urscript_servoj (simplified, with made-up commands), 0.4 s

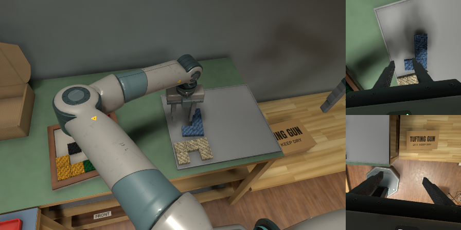R joints 100 58 -76 128 -72 104 -108, 449 -288 269, 0 0 -100, 0 -100 0, 128. L joints 90 40 -98 105 -92 83 -115, 591 199 73, 0 0 -100, -1 -100 0, 56. Torso joints 631. Base. Camera 78 331 813, 58 -11 -81, -13 -99 4
right: servoj([1.7457, 1.0175, -1.3310, 2.2314, -1.2564, 1.8137, -1.8780])
right: rq_move(0)
left: servoj([1.5626, 0.6948, -1.7018, 1.8346, -1.6134, 1.4429, -2.0115])
left: rq_move(143)
set_torso([0.631])
set_base([0.000, 0.000, 0.0000])

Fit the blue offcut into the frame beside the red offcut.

right: servoj([1.7419, 1.0190, -1.3325, 2.2354, -1.2602, 1.8098, -1.8769])
left: servoj([1.5402, 0.5437, -1.7121, 1.7699, -1.6316, 1.4167, -1.9738])
set_torso([0.633])
set_base([0.000, 0.000, 0.0002])
